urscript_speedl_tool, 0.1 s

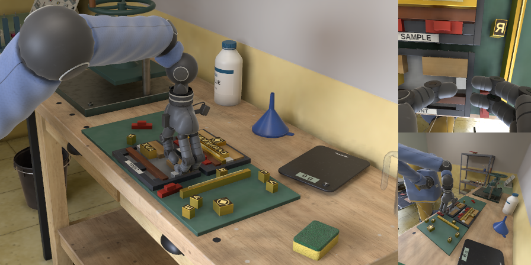R -45 694 1312, -3 100 2, 54 4 -84, 21, tips 0 -23 160, 15 20 159, -15 20 160. Base. Camera 1626, 0 42 91, 100 -1 0

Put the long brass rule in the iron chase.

speedl(in_tool([0.110, 0.144, -0.024, -0.22, 0.03, -0.04]), a=5)
rq_move(223)
set_thumb([0.000, 0.000, 0.000])
set_index([0.000, 0.000, 0.000])
set_middle([0.000, 0.000, 0.000])
set_base([0.000, 0.000, 0.00])
